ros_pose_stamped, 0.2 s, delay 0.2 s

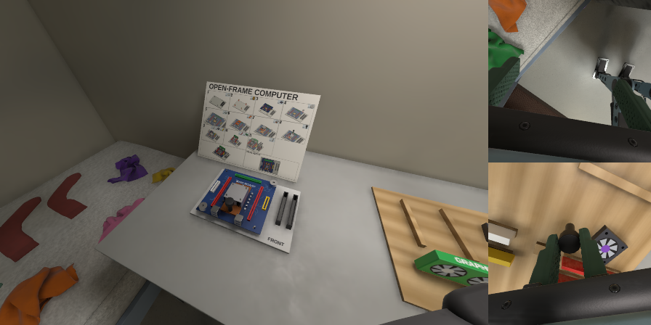R 235 -646 103, 0 1 -100, 100 8 0, 23. L 358 460 103, -1 0 -100, 0 -100 0, 110. Base. Camera 219 -14 446, 74 -13 -66, -17 -99 0
right_pose: {position: {x: 0.2346, y: -0.6457, z: 0.1029}, orientation: {x: -0.676, y: -0.737, z: -0.003, w: 0.001}}
right_gripper: {position: 0.0234}
left_pose: {position: {x: 0.3575, y: 0.4603, z: 0.1028}, orientation: {x: 1.000, y: 0.000, z: -0.003, w: 0.002}}
left_gripper: {position: 0.1100}
base: {forward: 0.0000, left: 0.0000, turn_left: 0.000}

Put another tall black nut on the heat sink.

right_pose: {position: {x: 0.3367, y: -0.6284, z: 0.1112}, orientation: {x: -0.558, y: -0.830, z: 0.001, w: 0.000}}
right_gripper: {position: 0.0184}
left_pose: {position: {x: 0.3579, y: 0.4602, z: 0.1024}, orientation: {x: 1.000, y: 0.000, z: -0.004, w: 0.002}}
base: {forward: -0.0001, left: -0.0002, turn_left: 0.000}
